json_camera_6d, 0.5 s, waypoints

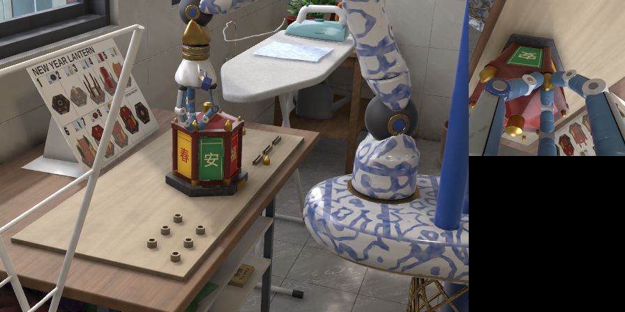R -87 -73 1531, -3 93 36, -97 -11 20, 11, tips 0 -13 146, 13 7 146, -11 7 146. Base. Camera 671, 3 -93 -36
{"arm": {"position": [-0.087, -0.073, 1.531], "rotation": [-0.222, 0.348, -0.911, -0.975, -0.107, 0.197], "gripper": 0.011, "thumb": [0.000, -0.013, 0.146], "index": [0.013, 0.007, 0.146], "middle": [-0.011, 0.007, 0.146]}, "base": [0.000, 0.000, 0.000]}

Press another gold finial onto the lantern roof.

{"arm": {"position": [-0.087, -0.064, 1.534], "rotation": [-0.222, 0.348, -0.911, -0.975, -0.107, 0.197], "gripper": 0.013, "thumb": [0.000, 0.009, 0.133], "index": [-0.014, -0.008, 0.126], "middle": [0.016, -0.009, 0.125]}, "base": [0.000, 0.000, 0.000]}
